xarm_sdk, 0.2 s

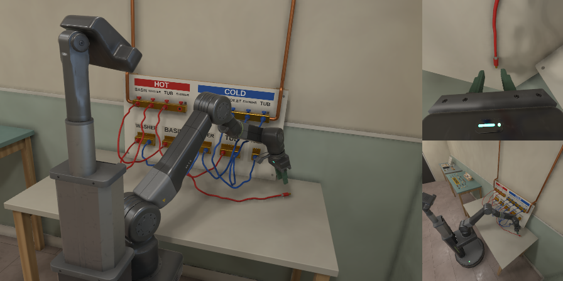R 646 -436 902, 21 -29 -93, 81 58 0, 36. Base. Camera -701 -381 1531, 92 19 -34, 23 -97 6
arm.set_servo_cartesian([646.2, -436.1, 901.8, 179.8, 21.1, 125.4])
arm.set_gripper_position(281)
base.move(0.0, 0.0, 0.0)

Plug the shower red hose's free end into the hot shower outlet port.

arm.set_servo_cartesian([657.1, -435.4, 880.6, 180.0, 21.1, 125.0])
base.move(0.1, 0.0, 0.0)
